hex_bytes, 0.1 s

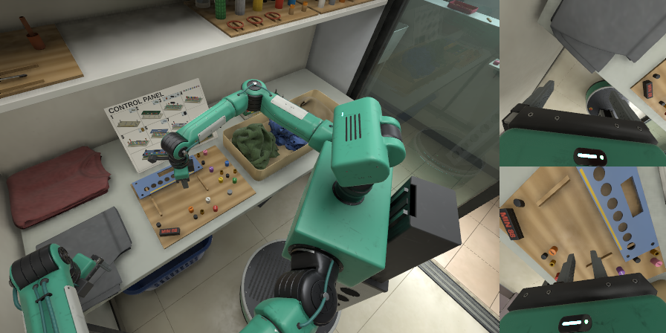R -205 803 544, 1 100 0, -23 0 97, 31. L -379 732 139, -1 100 0, 41 0 91, 110. Base. Camera 1752, 5 78 62, 100 -6 0

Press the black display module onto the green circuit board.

8856F482F8047EA83FB87800800800800800800000800800800
